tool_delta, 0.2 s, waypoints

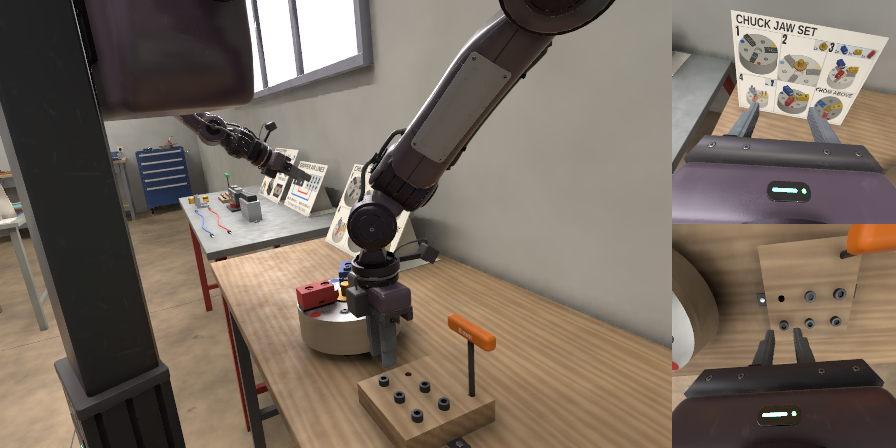R 35 361 568, 0 100 0, 41 0 -91, 26. L -124 171 1237, 70 57 43, 53 0 -85, 70. Base. Camera 1232, -3 26 97, 99 10 0

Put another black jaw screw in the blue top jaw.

R500499504500500499500 L499500500 B500500500
